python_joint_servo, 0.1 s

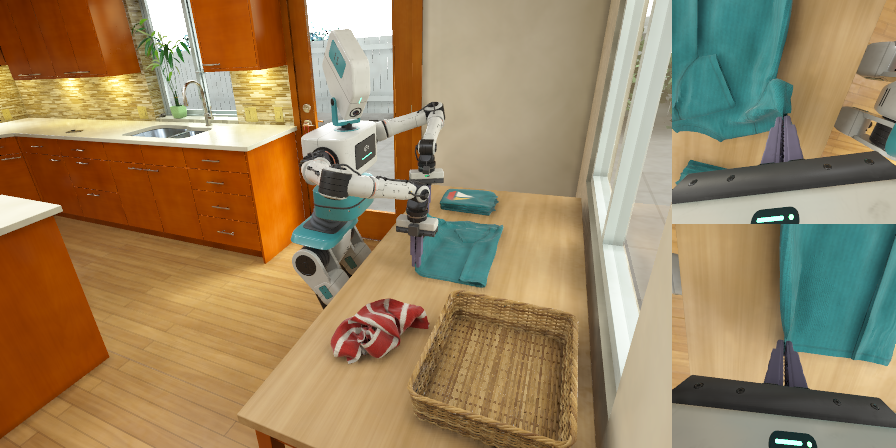R joints 106 52 -119 113 93 -71 -32, 416 -248 823, 0 0 -100, 100 -2 0, 3. L joints 106 32 -108 120 -82 75 17, 357 98 872, 0 0 -100, -93 -38 0, 3. Torso joints 306. Base. Camera 750 -1447 1558, -42 80 -42, 90 43 -8
right.servo_j([1.854, 0.915, -2.083, 1.972, 1.623, -1.247, -0.551])
right.gripper.move(0.003)
left.servo_j([1.857, 0.554, -1.877, 2.099, -1.428, 1.316, 0.304])
left.gripper.move(0.003)
torso.move(0.306)
base.move(0.000, 0.000, 0.000)

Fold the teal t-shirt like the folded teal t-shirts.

right.servo_j([1.859, 0.907, -2.071, 1.944, 1.643, -1.261, -0.574])
left.servo_j([1.871, 0.543, -1.849, 2.027, -1.391, 1.358, 0.165])
left.gripper.move(0.000)
